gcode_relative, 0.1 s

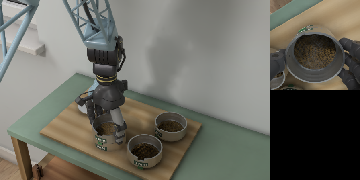R 663 146 74, 1 0 -100, 31 95 1, 99, tips 0 -62 176, 30 52 178, 0 60 178, -30 52 178. Camera 69 -453 826, 62 52 -59, 65 -76 2

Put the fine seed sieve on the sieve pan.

G91 G1 X0.2 Y-0.5 Z2.3 A0.8 B0.0 C0.0 S83.8
